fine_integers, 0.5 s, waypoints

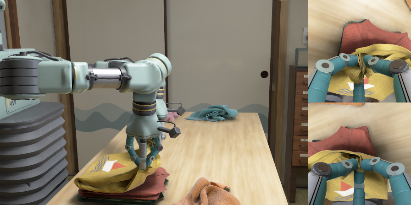R 575 -210 933, -9 13 -99, -76 -65 -2, 4, tips 0 -10 144, 8 5 143, -9 4 143. L 565 -68 933, -7 -14 -99, 80 -60 3, 8, tips 0 13 145, 10 -3 145, -9 -7 145. Base. Camera 796 -1118 1290, -20 96 -20, 98 19 -3
57549,-21008,93326,-27739,12698,2072,389,0,-1047,14412,839,499,14312,-877,390,14347,56490,-6849,93341,27245,13514,-1963,766,0,1335,14543,1022,-344,14462,-897,-698,14457,0,0,0

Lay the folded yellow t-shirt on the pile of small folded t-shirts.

58889,-20743,89696,-27780,12846,2359,0,0,-459,14112,188,117,13947,-50,28,13912,57941,-6542,89700,27349,13430,-2178,0,0,493,14139,-78,12,13905,-79,-90,13936,-1,-14,-7
